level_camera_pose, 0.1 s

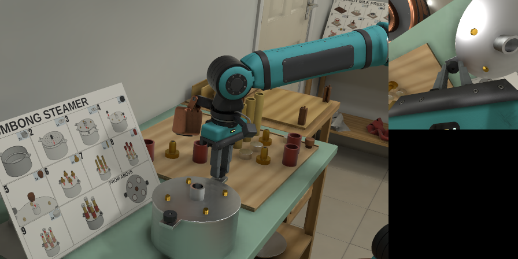R 102 569 1121, 0 100 0, -67 0 -74, 25. Camera 1514, 3 39 92, 100 -7 0
R525642530500600500433500426025

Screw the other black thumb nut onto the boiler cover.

R526643530500600500403500474000
